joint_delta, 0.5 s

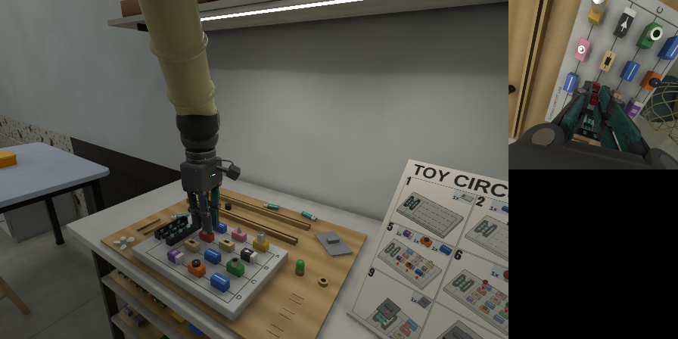R joints 140 25 -2 104 -31 -37 -62, 712 -424 887, 0 -1 -100, -93 36 0, 14. Torso joints 596. Camera 197 -602 1213, 93 12 -35, 13 -99 1

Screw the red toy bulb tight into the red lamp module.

R482380402496769537961498
